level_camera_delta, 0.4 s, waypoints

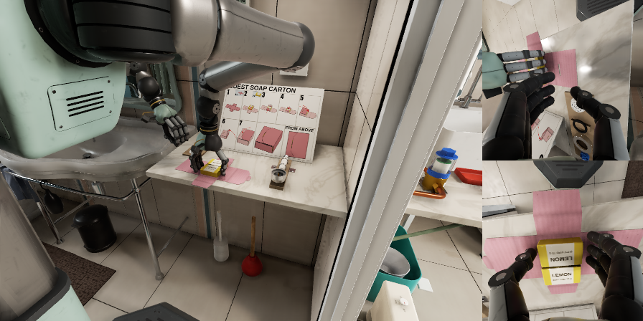R -114 442 735, -4 100 2, -93 -4 36, 82, tips 0 -52 145, 23 46 147, 0 47 147, -23 47 147. L -246 375 836, 46 81 -35, -65 58 48, 24, tips 0 22 145, 23 -21 147, 0 -20 147, -23 -20 147. Base. Camera 1326, 0 49 87, 100 0 0

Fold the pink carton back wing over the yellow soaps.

R500496500500500500498t500503500i500502500m500501500r500501500 L500500500500500500501t500501500i500500500m500500500r500500500 B500500500
